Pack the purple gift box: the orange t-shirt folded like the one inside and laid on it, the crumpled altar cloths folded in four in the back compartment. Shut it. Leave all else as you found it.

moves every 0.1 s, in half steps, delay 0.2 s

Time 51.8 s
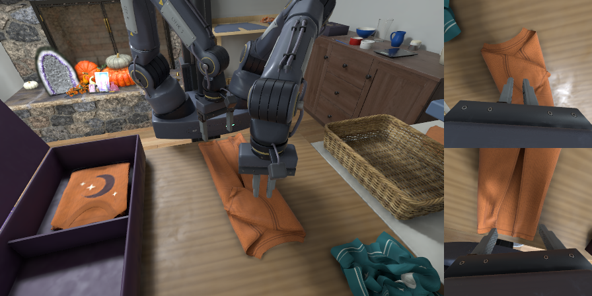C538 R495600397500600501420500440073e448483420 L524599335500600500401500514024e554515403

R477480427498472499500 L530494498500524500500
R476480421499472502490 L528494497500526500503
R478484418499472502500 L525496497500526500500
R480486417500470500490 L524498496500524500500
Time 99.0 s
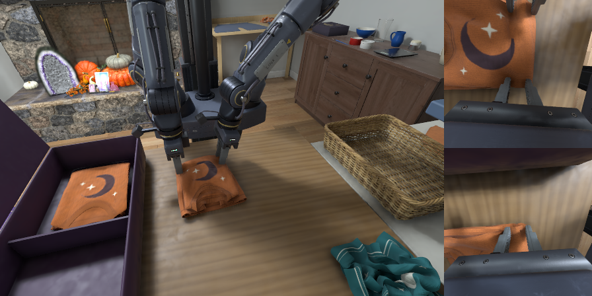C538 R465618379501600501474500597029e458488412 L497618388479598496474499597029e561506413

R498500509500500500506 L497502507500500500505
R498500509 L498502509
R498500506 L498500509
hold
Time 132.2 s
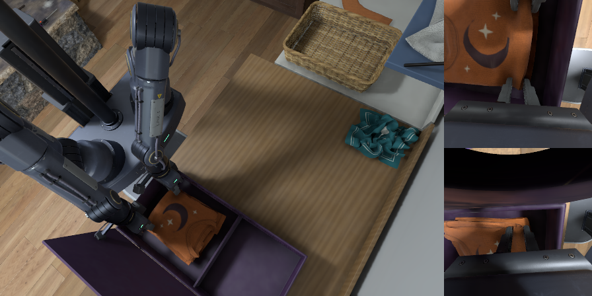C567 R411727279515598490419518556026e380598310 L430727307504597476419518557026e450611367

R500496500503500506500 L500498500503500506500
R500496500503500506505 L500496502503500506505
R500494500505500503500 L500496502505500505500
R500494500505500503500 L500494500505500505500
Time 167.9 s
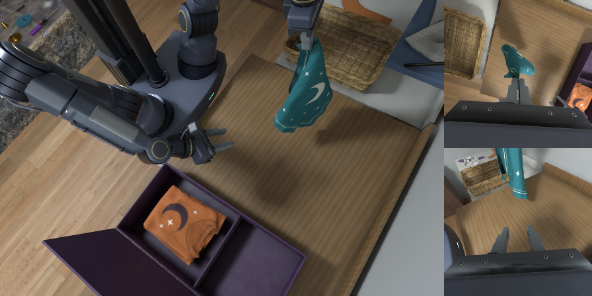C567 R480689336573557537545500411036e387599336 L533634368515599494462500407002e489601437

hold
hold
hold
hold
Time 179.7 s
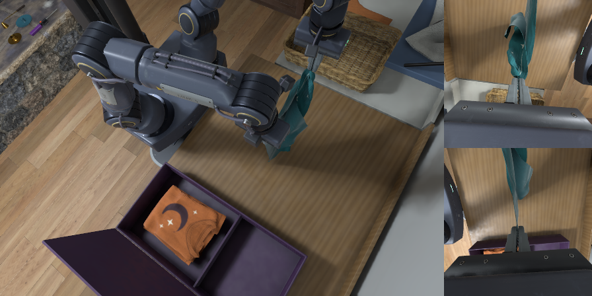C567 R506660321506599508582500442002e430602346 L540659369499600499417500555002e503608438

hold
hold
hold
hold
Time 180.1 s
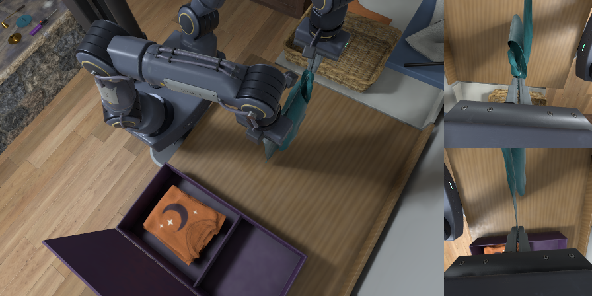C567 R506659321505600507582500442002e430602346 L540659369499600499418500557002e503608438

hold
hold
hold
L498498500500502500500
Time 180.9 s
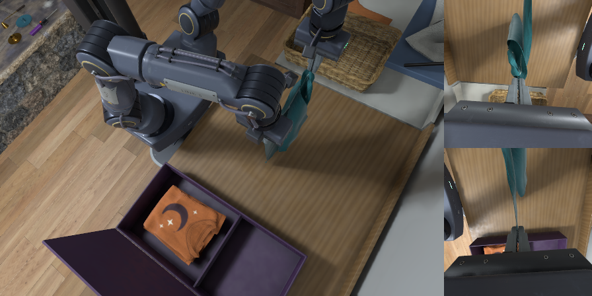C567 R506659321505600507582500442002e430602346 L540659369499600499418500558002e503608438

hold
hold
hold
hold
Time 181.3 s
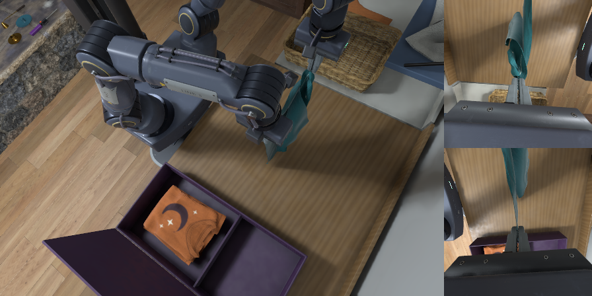C567 R506659321505600507582500442002e430602346 L540659369499600499418500558002e503608438

hold
hold
hold
hold
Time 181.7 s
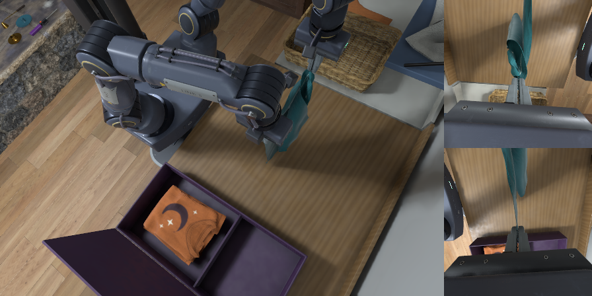C567 R506659321505600507582500442002e430602346 L540659369499600499418500558002e503608438

hold
hold
hold
hold
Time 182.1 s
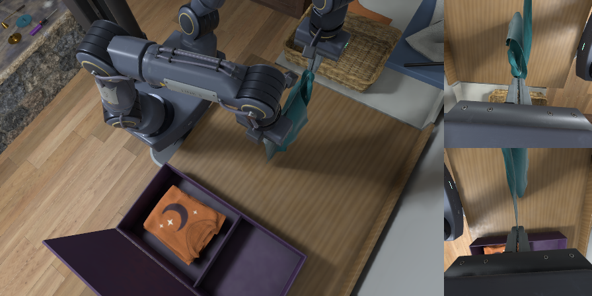C567 R506659321505600507582500442002e430602346 L540659369499600499418500558002e503608438

hold
hold
hold
R496498499 L499498504
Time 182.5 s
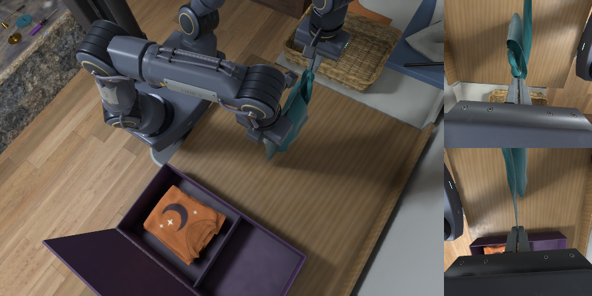C567 R506659321505600507582500442002e430602346 L540659369499600499418500558002e503608438

R493496497 L501496506498500500500
R493496495 L501496508
R493496495 L501496508498500500500
R493496493 L503496508498500502500
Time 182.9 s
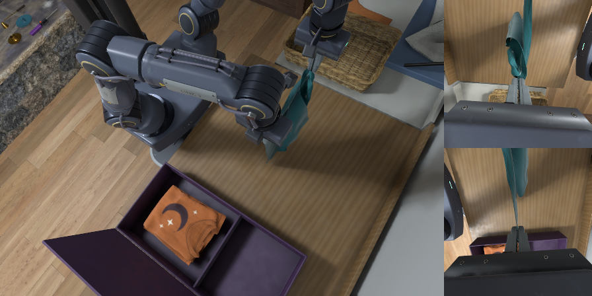C567 R505659320505600507582500442002e430602346 L540659370499600499418500557002e503608439

R498498500 L498498500500500500500
R501500504 L495500497500500500500
hold
hold
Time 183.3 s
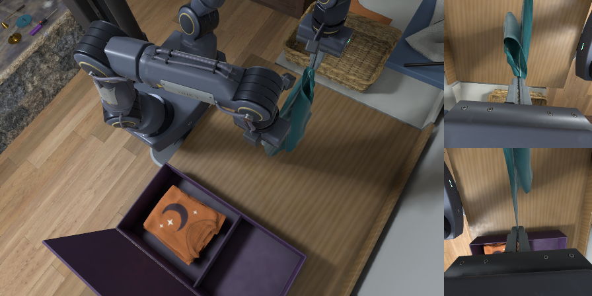C567 R505659320505600507582500442002e430602346 L540659370498600498418500557002e503608439

hold
hold
hold
hold
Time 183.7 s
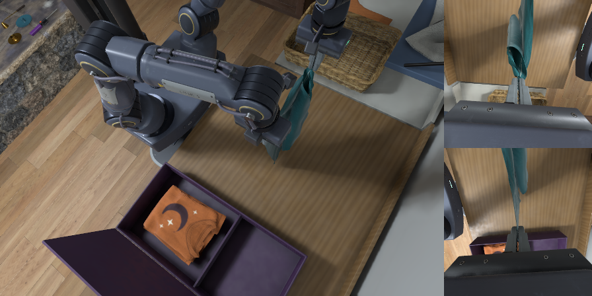C567 R505659320505600507582500442002e430602346 L540659370498600498418500557002e503608439

hold
hold
hold
hold
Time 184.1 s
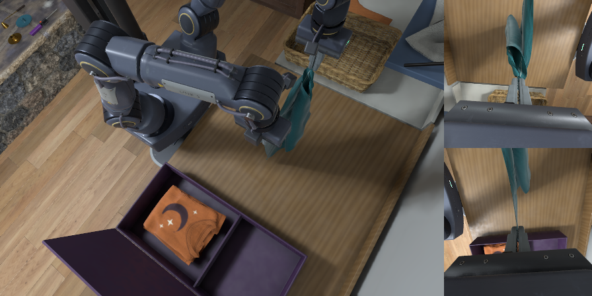C567 R505659320505600507582500442002e430602346 L540659370498600498418500557002e503608439

hold
hold
hold
hold
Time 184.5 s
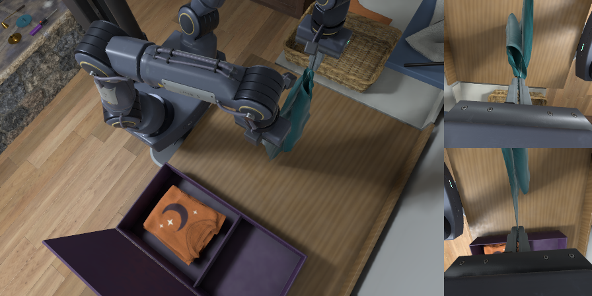C567 R505659320505600507582500442002e430602346 L540659370498600498418500557002e503608439

hold
hold
hold
hold
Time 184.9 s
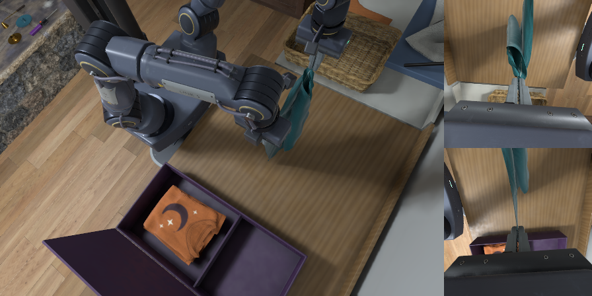C567 R505659320505600507582500442002e430602346 L540659370498600498418500557002e503608439

hold
hold
hold
hold
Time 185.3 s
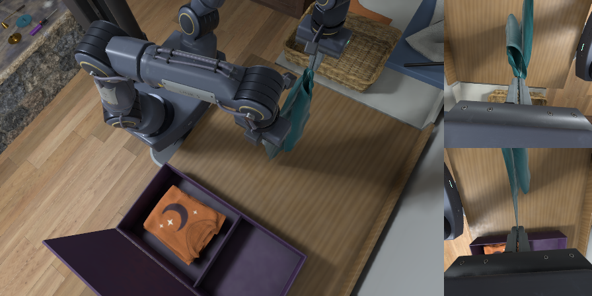C567 R505659320505600507582500442002e430602346 L540659370498600498418500557002e503608439

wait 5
R496498501 L498498502498500500500
R494496499 L497496505
R491496497 L497496507
R491496495498498500500 L497496507
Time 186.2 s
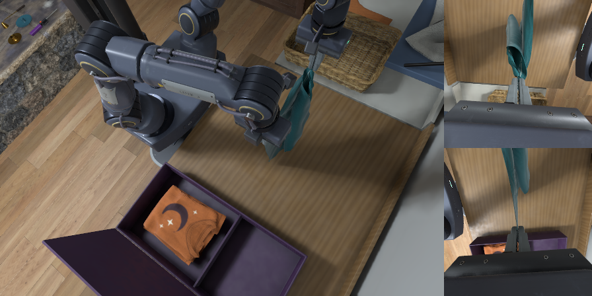C567 R505659320505600507582500442002e429602346 L540659370498600497418500557002e503608440

R491496495 L499496508498502500500
R491496497 L499494508
R491496497 L499496508
R491496497498500500500 L497496507
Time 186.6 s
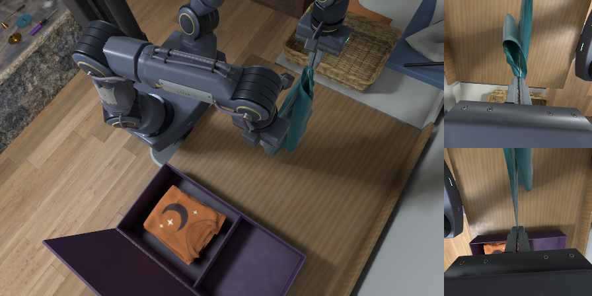C567 R504658319504600506582500443002e428601346 L540658371498600496418500558002e502608441

R489496496 L499496506
R489494498 L499496506500500500500
R491496495498500502500 L499496508
R491496497 L497496509498500500500
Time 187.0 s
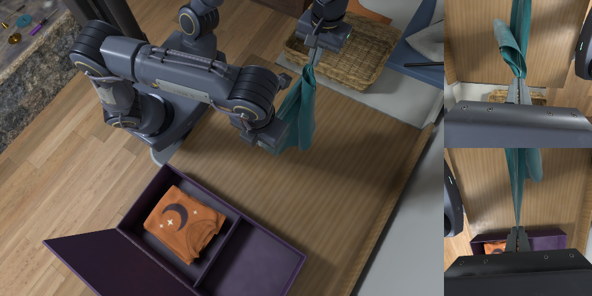C567 R502657318504600506582500443002e427601346 L540658373497600496418500558002e502607442

R491496497 L497494507
R489496498 L497494507
hold
R496498499
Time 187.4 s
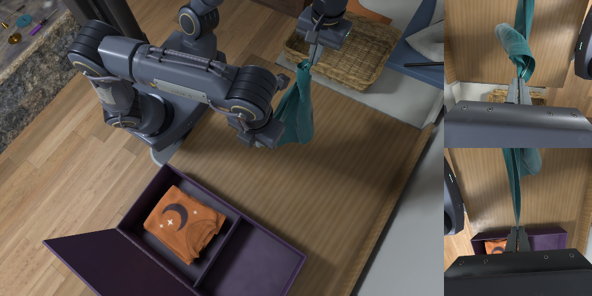C567 R501657317503600505582500443002e426601346 L540657374497600495418501558002e501607443

hold
hold
hold
L498498502500500500500
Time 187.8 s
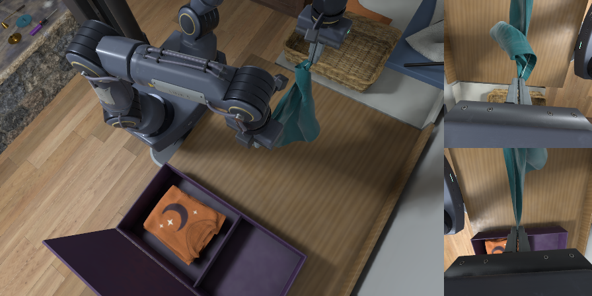C567 R500657317503600505582500443002e426601346 L540657374497600495418500558002e501607444

hold
hold
R496498501498500500500
hold
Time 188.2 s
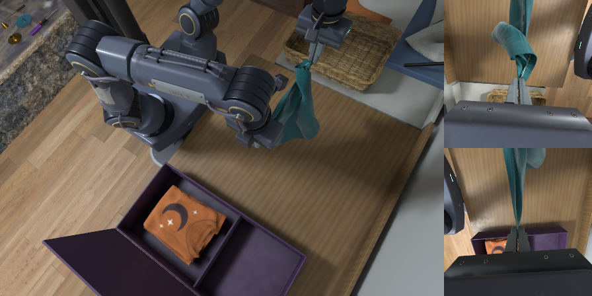C567 R500657317503600505582500443002e426601346 L540657374497600495418500558002e501607444

hold
hold
hold
hold
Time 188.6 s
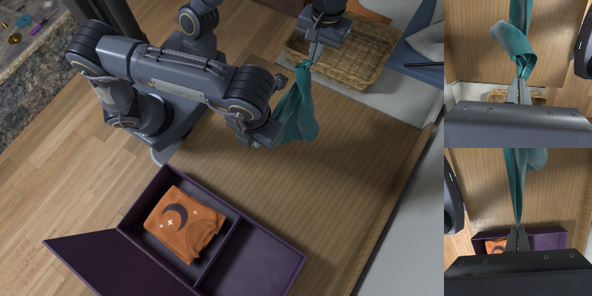C567 R500657317503600504582500443002e426601346 L540657374497600495418500558002e501607444

hold
hold
hold
hold
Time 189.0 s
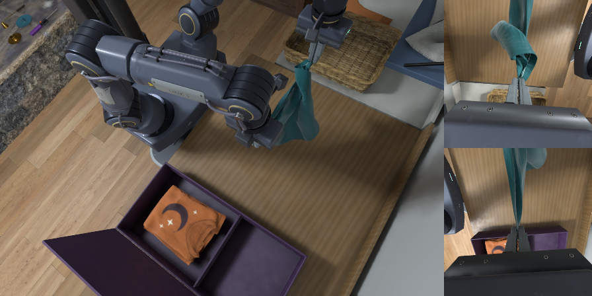C567 R500657317503600504582500443002e426601346 L540657374497600495418500558002e501607444

hold
hold
hold
hold
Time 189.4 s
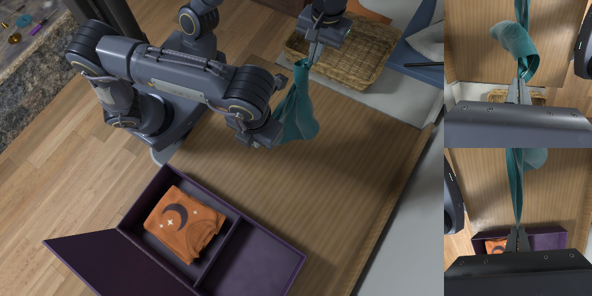C567 R500657317503600504582500443002e426601346 L541657374497600495418500558002e501607444

hold
hold
hold
hold
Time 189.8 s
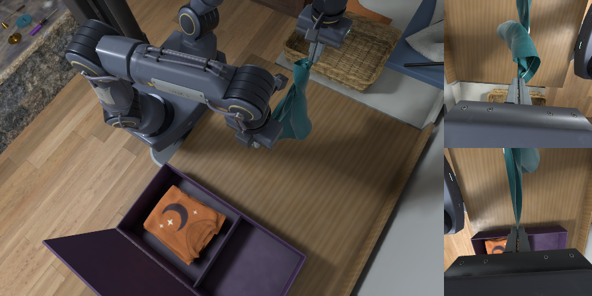C567 R500657317503600504582500443002e426601346 L540657374497600495418500558002e501607444

hold
hold
hold
hold
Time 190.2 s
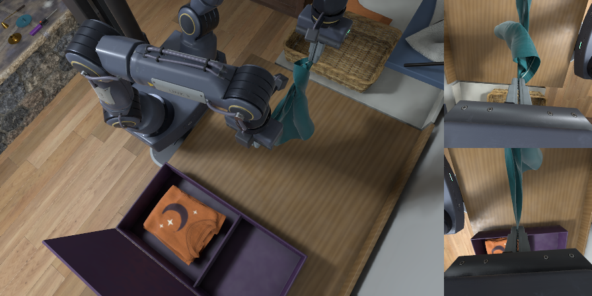C567 R500657317503600504582500443002e426601346 L540657374497600495418500558002e501607444

hold
hold
hold
hold
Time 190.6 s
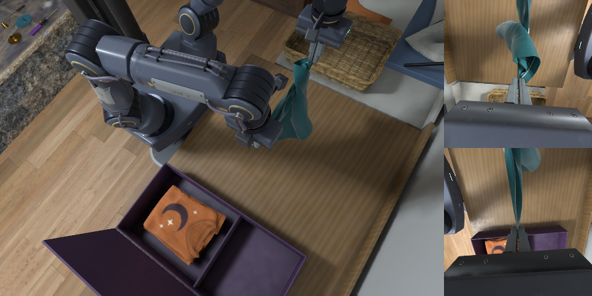C567 R500657317503600504582500443002e426601346 L540657374497600495418500558002e501607444

hold
hold
R498498502 L498500500
R501492506 L496504501494500503500
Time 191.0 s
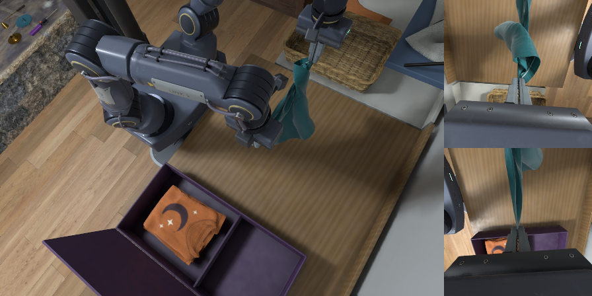C567 R500657317503600504582500443002e426601346 L540657374497600495418500558002e501607444

R504484510498500498500 L496510501489498508500
R506478513 L494512501484496511500
R507474515495500497500 L494514501482498511500
R509474517 L492516499480498511500
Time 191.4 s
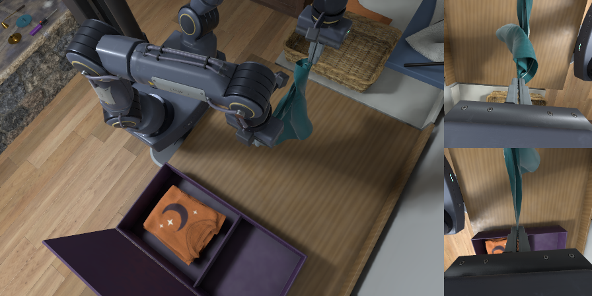C567 R501655318504600503582499443002e426601347 L540658374493599490418500557002e501607446

R509472519495500497500 L491518497478496514500
R509472519 L491520495476496514500
R507470521495500497500 L491522495474496514500
R509470521495500497500 L489524494474496516500
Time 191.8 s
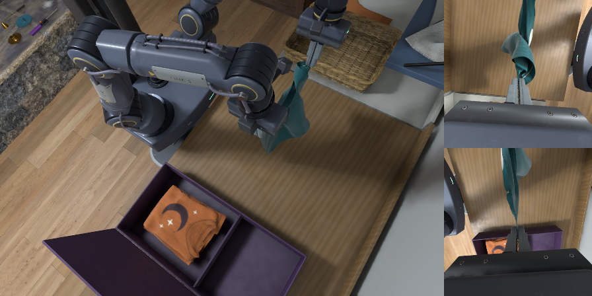C567 R503649322506600500582496443002e427600348 L539662374485596475416501555002e501607452

R509470521495498497500 L487522494474496516500
R509472521495498497500 L487524492472496517500
R508472523493500497500 L487526492470496517500
R508474523 L485526492471496519500
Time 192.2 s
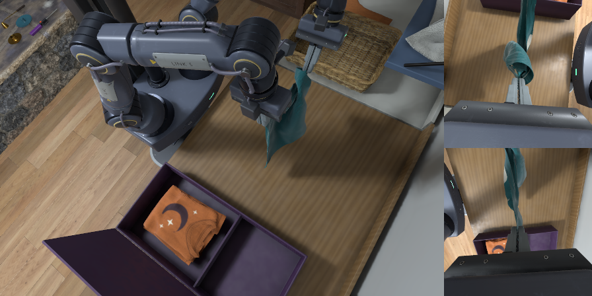C567 R506643326507600497582492443002e428600351 L537667372475587457415501552002e501608457

R510474523495500497500 L484526490469496519500
R508476523497500494500 L484526488466496518500
R506478523497500494500 L484524486466496516500
R506478521497500494500 L481524485468496515500
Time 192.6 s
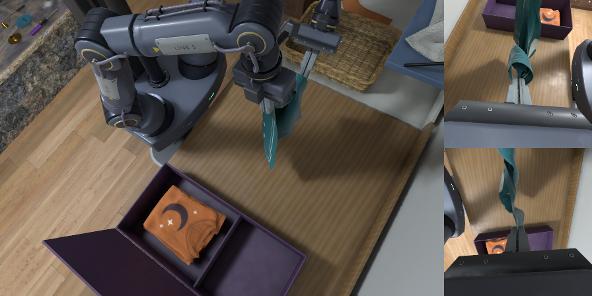C567 R508638331509599494582489443002e429600353 L534673370465571439413500549002e503610462

R506480521497500494500 L481526483468496517500
R505482519497500496500 L481524483468496515500
R503482518497500496500 L481522483470496515500
R501484518497500496500 L481520483472496515500
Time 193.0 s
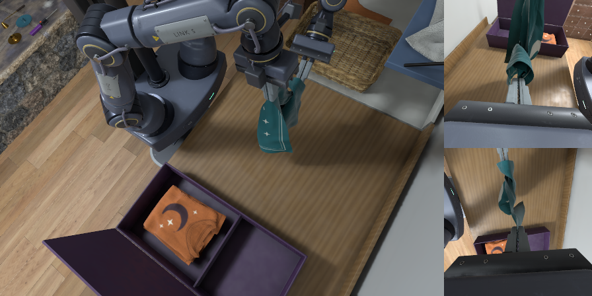C567 R510634336513599492581485443002e429600355 L531679367460550423411501547002e509616466

R501486518497500496500 L481518483472496515500
R501488516497500496500 L481518483476496512500
R500490514497500496500 L481516483477498510500
R500490512497500496500 L483514484481498509500
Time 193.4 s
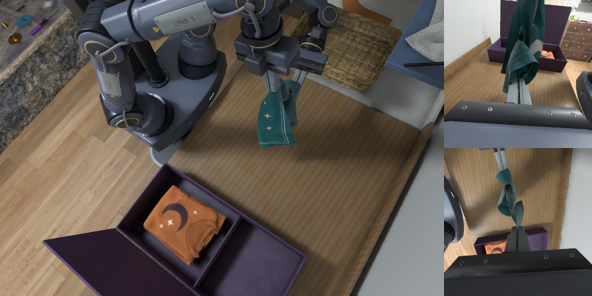C567 R511631339515598490581482444002e429600357 L527683364458528414410501544002e517625470

R500492510 L486512486483498509500
L491508491
R496498503
L496498501500500500500
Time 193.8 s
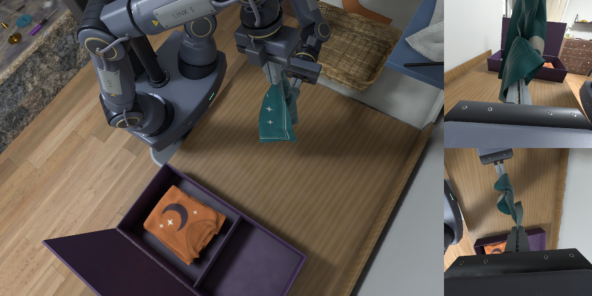C567 R512629342517598488580479444002e429600358 L525687360458514410409500542002e523634472

hold
hold
hold
R495498497
